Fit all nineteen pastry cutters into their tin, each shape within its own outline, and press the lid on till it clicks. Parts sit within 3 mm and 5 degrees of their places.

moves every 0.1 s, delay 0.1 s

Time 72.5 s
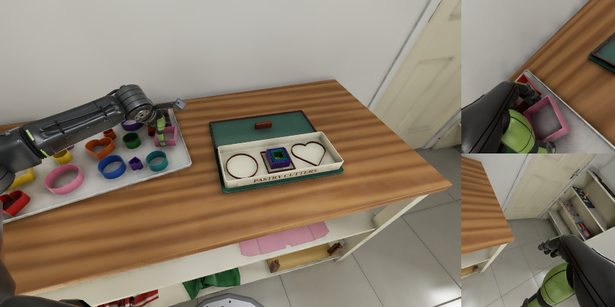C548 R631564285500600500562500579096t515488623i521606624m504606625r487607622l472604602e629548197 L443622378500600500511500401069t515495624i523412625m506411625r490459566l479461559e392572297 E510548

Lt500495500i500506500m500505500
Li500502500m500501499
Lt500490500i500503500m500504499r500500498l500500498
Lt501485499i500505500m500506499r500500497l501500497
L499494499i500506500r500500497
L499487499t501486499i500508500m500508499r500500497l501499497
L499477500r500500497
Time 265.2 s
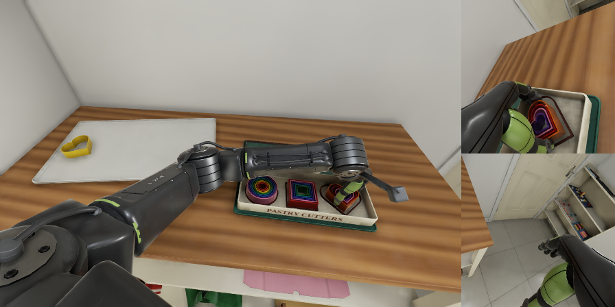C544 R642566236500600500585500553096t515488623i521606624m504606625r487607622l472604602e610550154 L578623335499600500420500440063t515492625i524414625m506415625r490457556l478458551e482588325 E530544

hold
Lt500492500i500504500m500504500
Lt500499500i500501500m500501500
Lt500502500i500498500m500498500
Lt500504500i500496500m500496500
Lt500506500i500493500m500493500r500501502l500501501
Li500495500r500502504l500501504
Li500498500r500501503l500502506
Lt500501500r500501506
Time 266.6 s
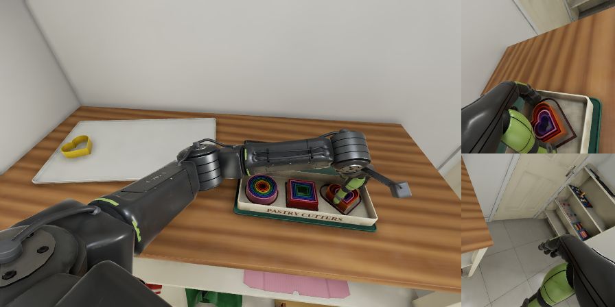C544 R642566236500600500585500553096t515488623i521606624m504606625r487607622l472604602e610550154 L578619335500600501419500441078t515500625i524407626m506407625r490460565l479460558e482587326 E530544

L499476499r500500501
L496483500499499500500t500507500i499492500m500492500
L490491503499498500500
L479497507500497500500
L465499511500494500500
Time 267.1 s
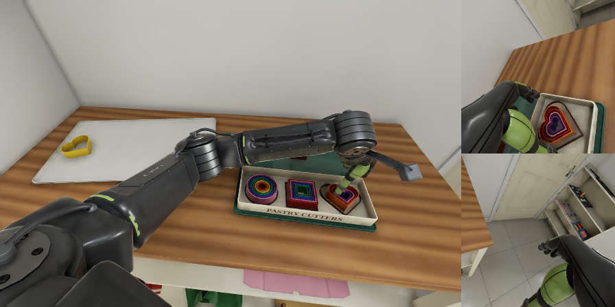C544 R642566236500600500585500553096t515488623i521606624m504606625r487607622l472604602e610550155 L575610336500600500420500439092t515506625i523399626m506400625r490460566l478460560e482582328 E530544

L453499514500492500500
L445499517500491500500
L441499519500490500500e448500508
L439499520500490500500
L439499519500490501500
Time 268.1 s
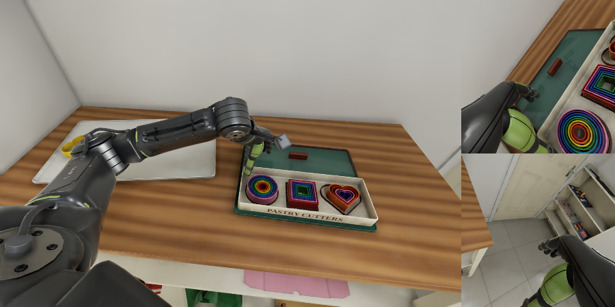C544 R643566236500600500585500553096t515488623i521606624m504606625r487607622l472604602e611550154 L514609355501600500447500415093t515507624i523399626m506400625r490460566l478460560e429583329 E530544

L439499518500490500500e449479479
L440500517500490500500e451475476
L440500516500490501500
L439499516500490501500
L440499517500490500500
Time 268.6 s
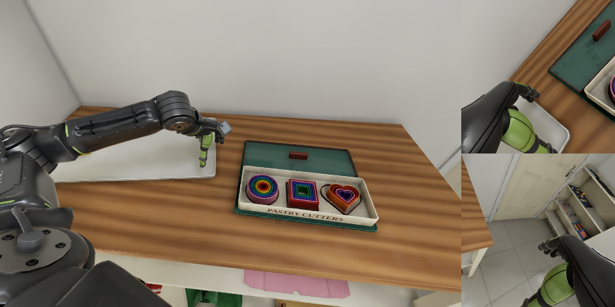C544 R643565236500600500585500553096t515488623i521606624m504606625r487607622l472604602e611550154 L481609364500600500464500407093t515507624i523399626m506400625r490460566l478460560e402571316 E530544

L440499516500490500500
L440499515500490500500
L439499515500490500500
L439500515500490500500
L440500514499489501500
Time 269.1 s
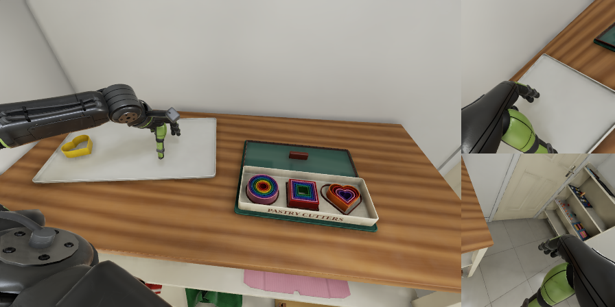C544 R643565236500600500585500553096t515488623i521606624m504606625r487607622l472604602e611550154 L447609372500600500482501402093t515507624i523399626m506400625r490460566l478460560e386553299 E530544

L440499514500490501500
L439500514500490500500
L439500513500490500500
L440499512500490501500e497493490
L439499513500490501500
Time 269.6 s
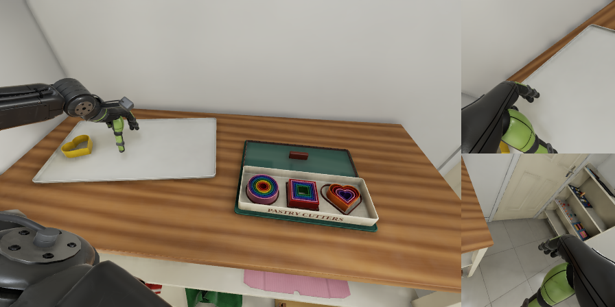C544 R643565236500600500585500553096t515488623i521606624m504606625r487607622l472604602e611550154 L413609379500600500501500400093t515507624i523399626m506400625r490460566l478460560e383540289 E530544

L439499513500490500500
L439500512500489501500
L440499512501489501500
L443500511500490501500
L451499510500492500500
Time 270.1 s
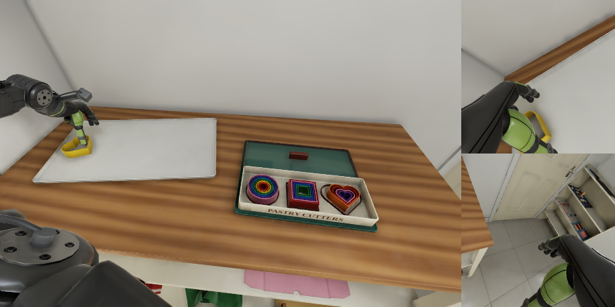C544 R643565236500600500585500553096t515488623i521606624m504606625r487607622l472604602e611550154 L379609385500600500521500402093t515507624i523399626m506400625r490460566l478460560e382541287 E530544

L463501508500494500500
L477503505500496501500
L488506502
L496508501500499501500
L500508500
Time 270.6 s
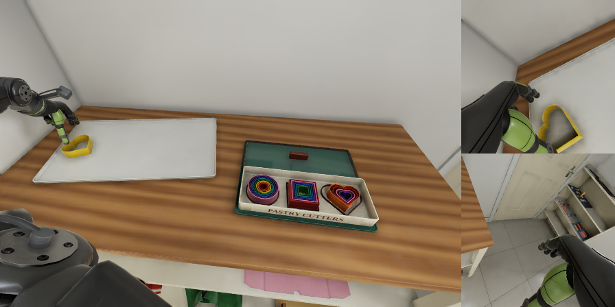C544 R643565236500600500585500553096t515488623i521606624m504606625r487607622l472604602e611550154 L364612388500600500529500404093t515507624i523399626m506400625r490460566l478460560e383546292 E530544

L501506500
L501504500
hold
hold
hold
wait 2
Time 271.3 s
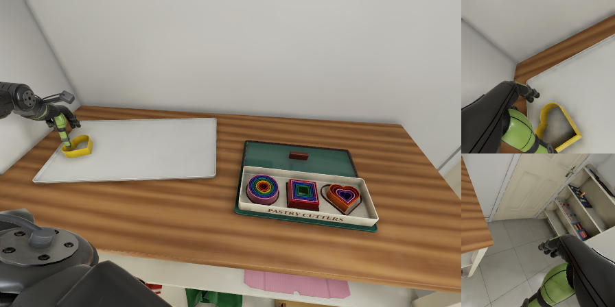C544 R643565236500600500585500553096t515488623i521606624m504606625r487607622l472604602e611550154 L364615388500600500529500404093t515507624i523399626m506400625r490460566l478460560e384547292 E530544

L503498501
hold
hold
hold
L503500500500498500500
L505501500501497500500
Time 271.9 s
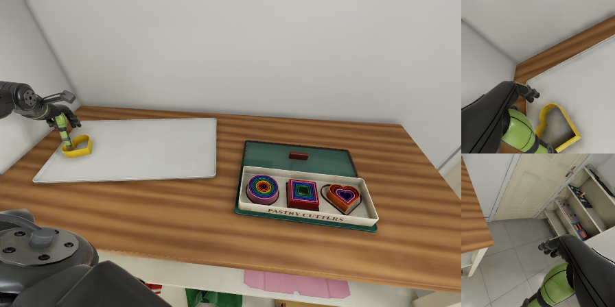C544 R643565236500600500585500553096t515488623i521606624m504606625r487607622l472604602e611550154 L365614388500600500529500404093t515507624i523399626m506400625r490460566l478460560e384547292 E530544

L505503500501497500500
L505506500500497500500
L504511500
L502515501500499500500
L501515501
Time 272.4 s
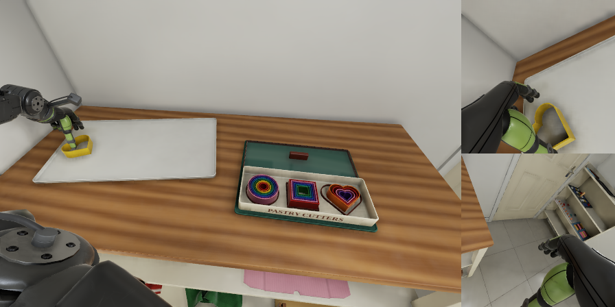C544 R643565236500600500585500553096t515488623i521606624m504606625r487607622l472604602e611550154 L367618388500600500534500406093t515507624i523399626m506400625r490460566l478460560e384547293 E530544

L500513500
L500509499
L501504500t500495500i500506500m500506500
L501501500t500496501i500504501m500501500
Lt500494501m500503500r500500499l501500499
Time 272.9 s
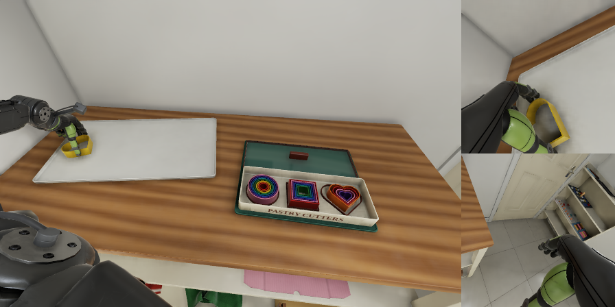C544 R643565236500600500585500553096t515488623i521606624m504606625r487607622l472604602e611550154 L367624388500600501535500406086t515504625i523403626m506403625r490460566l478460560e384549294 E530544

Lt500497500i500503500m500505500r500500501l501500500
Lt500499499i500507499m500505500
Lt500500499m500505500r500500501
Lt500501500i500497500m501500500
Lt500494501i500497500m500502500r500500499l500500499
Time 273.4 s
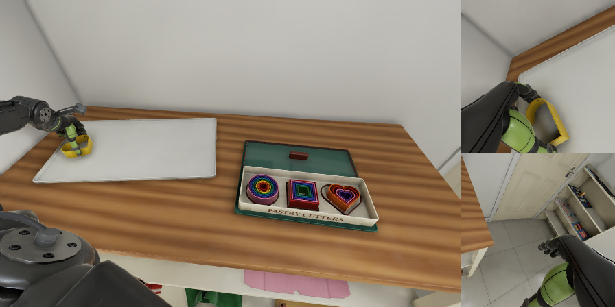C544 R643565236500600500585500553096t515488623i521606624m504606625r487607622l472604602e611550154 L367624388500600501535500406079t515502624i523408625m506407625r490460566l479460560e384549294 E530544

Lt501489502i500502501m500504500r500500497l500500497
Lt500487501i500506501m500507500
L501498500m500508499r500500497l500500497
L501492500i500505500r500500497
L501484501r500500497l501499498
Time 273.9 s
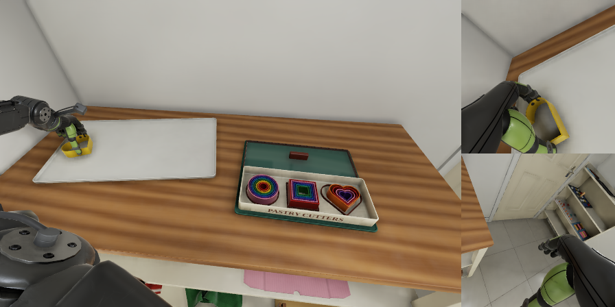C544 R643565236500600500585500553096t515488623i521606624m504606625r487607622l472604602e611550154 L367624388500600501535500406077t515499625i524407626m506407625r490460563l479460557e384549294 E530544

L501473501m500507500r500500497l501499498
L502466500i499503500r500500497l500499498
L504467499
L509474499499502500500r500499497l500500498
L521485497499504500500
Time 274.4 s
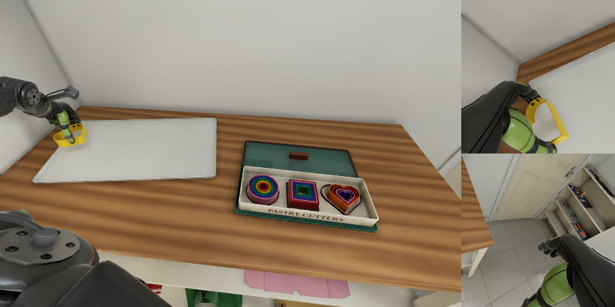C544 R643565236500600500585500553096t515488623i521606624m504606625r487607622l472604602e611550154 L367610388500600501535501406077t515499625i523407626m506408625r491460559l479459553e383545291 E530544

L535495494500506500500
L548499491500508500500i500506501r499499499l500499499
L558500489500509500500
L563499489500510500500
L564499488500511499500r500498499e499502499
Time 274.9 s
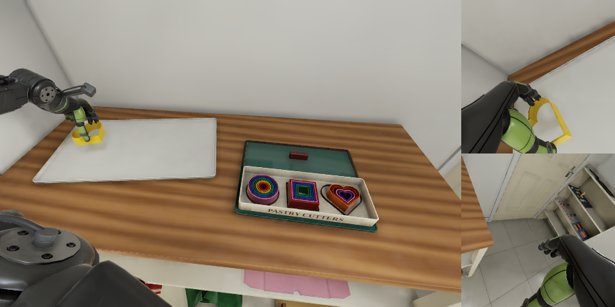C544 R643565236500600500585500553096t515488623i521606624m504606625r487607622l472604602e611550154 L388607384499600500523500403076t515499625i524406626m506409625r490458556l478458551e383539287 E530544

L563500488499511499500
L562500488499511499500
L562501488500511500500
L563500488500511500500
L563500487499511499500
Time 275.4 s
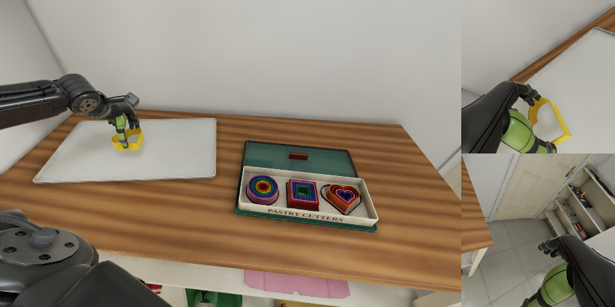C544 R643565236500600500585500553096t515488623i521606624m504606625r487607622l472604602e611550154 L426607377499600501500501400076t515499625i524406626m506409625r490457556l478458551e383545292 E530544

L562500487500510499500
L561500487500510500500
L561500486500511500500
L562499485500511499500
L562499485500511499500
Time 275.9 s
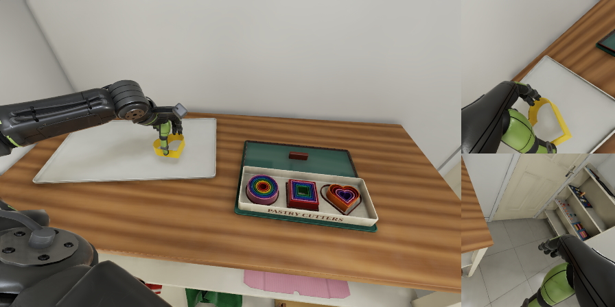C544 R643565236500600500585500553096t515488623i521606624m504606625r487607622l472604602e611550154 L457607371500600500482500402076t515499625i524406626m506409625r490457556l478458551e389557303 E530544

L561500485500511500500i498506501m501505500
L561500484500510500500e541531532
L561500484500510500500e545526530
L561499484500511500500e548523527
L561500483499511500500e551518524
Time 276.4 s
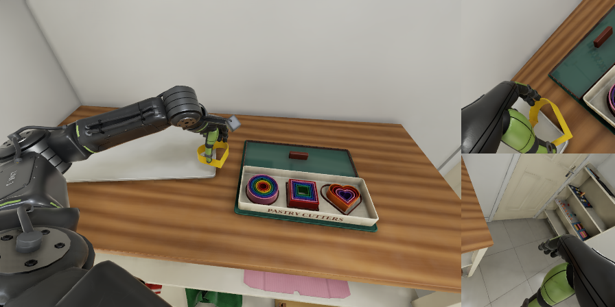C544 R643565236500600500585500553096t515488623i521606624m504606625r487607622l472604602e611550154 L491607362500600501463500407077t515499625i524406626m506409626r490457556l478458551e409576320 E530544

L560500482500511499500
L560499482500510499500
L559500481500510500500
L560500481500511499500
L560499481500511499500
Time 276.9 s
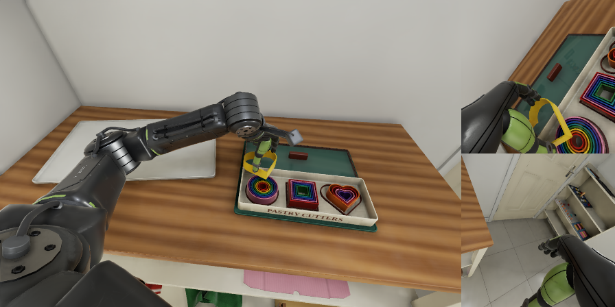C544 R643566236500600500585500553096t515488623i521606624m504606625r487607622l472604602e611550154 L525607353499600500445500417077t515499625i524406626m506409626r490457556l478458551e438584331 E530544

L559499480500510499500
L559499480500510499500e553496499
L558499480500511499500
L557499481501511499500
L551499482501509499500
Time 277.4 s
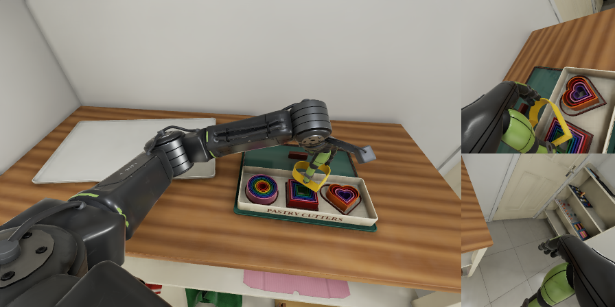C544 R643566236500600500585500553096t515488623i521606624m504606625r487607622l472604602e610550154 L558607342500600500429499430077t515499625i524406626m506409626r490457556l478458551e468584332 E530544

L542500485500507499500
L528503491500505499500
L514506495500503499500
L505508498
L500511499
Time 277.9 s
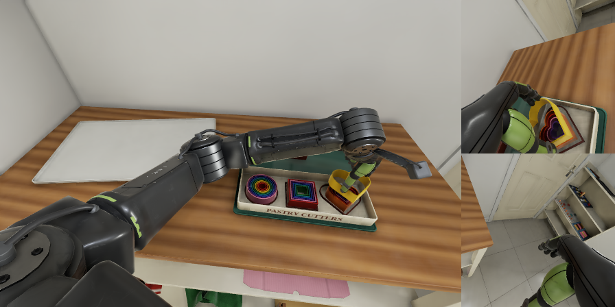C544 R642566236500600500585500553096t515488623i521606624m504606625r487607622l472604602e610550155 L579609336500600500420500439077t515499625i524406626m506409626r490457556l478458551e485582327 E530544

L498509500
L498505500
L499502500
hold
hold
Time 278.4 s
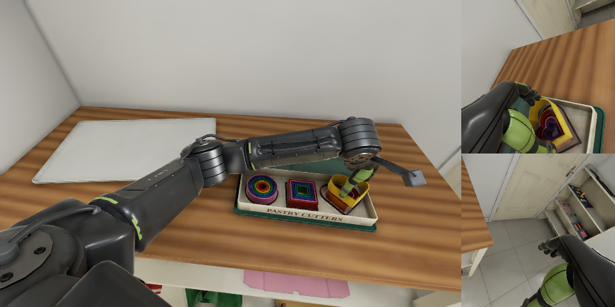C544 R642565236500600500585500553096t515488623i521606624m504606625r487607622l472604602e610550154 L579613336500600500420500439077t515499625i524406626m506409626r490457556l478458551e485584326 E530544

hold
hold
Lt501490500i497506500m502505499
L497498499
L496498499
L497499499
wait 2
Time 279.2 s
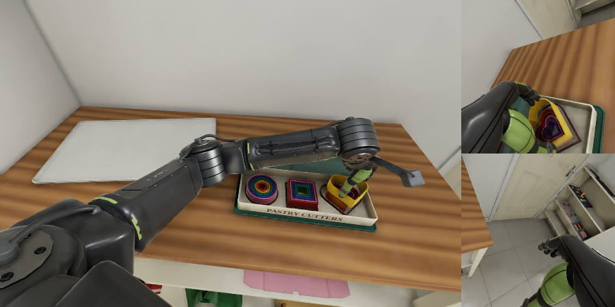C544 R642565236500600500585500553096t515488623i521606624m504606625r487607622l472604602e610550154 L579613335500600500420500439077t515500625i523407626m507409625r490457556l478458551e484585326 E530544

hold
L498500500501501500500
L498501501503503500500
L498501501
L498501500
L499502500t499489501i499505501
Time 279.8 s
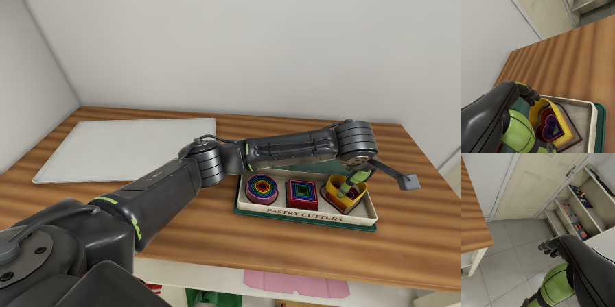C544 R642565236500600500585500553096t515488623i521606624m504606625r487607622l472604602e610550154 L578614336500600503419502442077t515500625i523407626m507409625r490457556l478458551e483585326 E530544

L499503500
L499503500
L498503500
L498503500
L499504499
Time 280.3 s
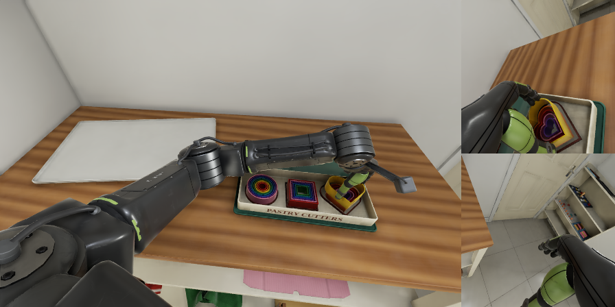C544 R642566236500600500585500553096t515488623i521606624m504606625r487607622l472604602e610550154 L578616336500600503419502441077t514499625i523407626m507409625r490457556l478458551e483586326 E530544

L499504499
L499504499
L499504500
L499504500
L499504500
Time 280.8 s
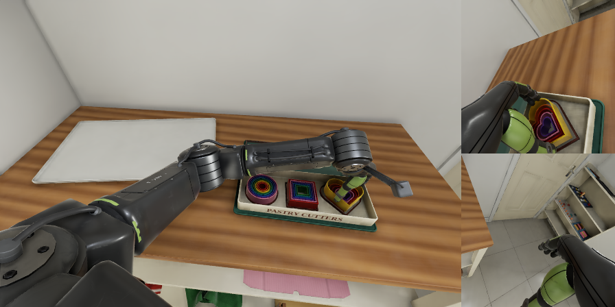C544 R642566236500600500585500553096t515488623i521606624m504606625r487607622l472604602e610550154 L578619336500600503419502441077t514499625i523407626m507409625r490457556l478458551e483588325 E530544

L499504500
L499503499e499498501
L499503499t501489501m501505500
L498502500
L498501500
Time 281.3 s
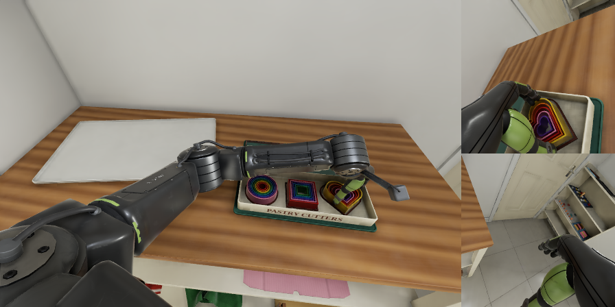C544 R642566236500600500585500553096t515488623i521606624m504606625r487607622l472604602e610550154 L579622336500600503419502441077t514499625i523406626m507409625r490457556l478458551e482588325 E530544

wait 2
Lt501493500i499504500m500504500
Lt500498500i500501500m500501500
Lt500502500i500498500m500498500
Lt500504500i500496500m500496500
Li500497501
Li500499500m500494500r500501502l500501501
Lt500502500r500502504l501502503
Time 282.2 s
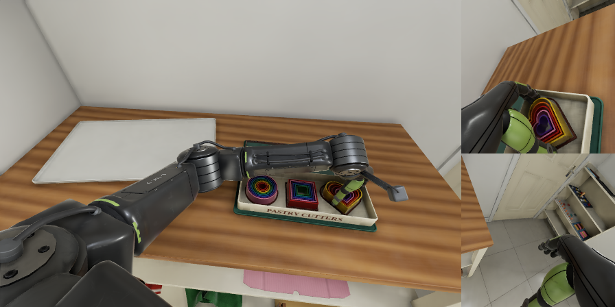C544 R642566236500600500585500553096t515488623i521606624m504606625r487607622l472604602e610550154 L578622336500600503419502441085t515503625i524402626m506405625r490457556l478458551e482588325 E530544

Li500500499r500503505l501502505
L499497500i500498499r500501506l500500504
L499492500499500500500l500501502
L499486500498500500500t500501500r500500504l500500502
L499477500498500500500
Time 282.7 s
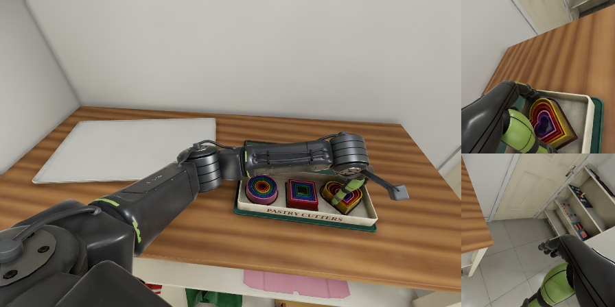C544 R642566236500600500585500553096t515488623i521606624m504606625r487607622l472604602e610550154 L578621336500600502419501441089t515505625i524401625m506401625r490459563l478460556e482588326 E530544

L499473500l500500502
L499475500r500500501
L498481501500499500500t500492500i500509500m500508500l501500502
L495489505500497500500t500489500i500513500m500512500
L490496512500493500500t500490500i500512500m500512500
